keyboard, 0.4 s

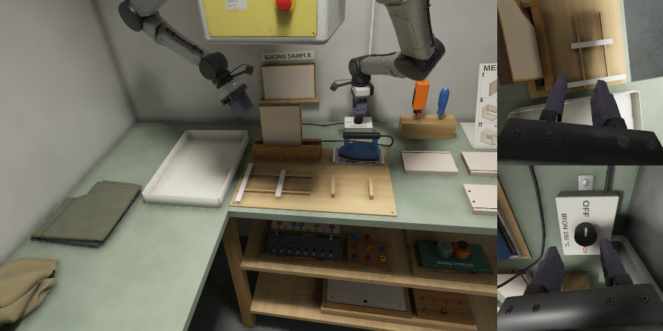R 362 669 1254, 0 100 0, 5 0 100, 50. L -79 520 1061, 49 83 -28, -50 0 -87, 34. Base. Camera 778, -7 58 81, 99 13 0

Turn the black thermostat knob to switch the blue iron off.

R> a2 r16 s8
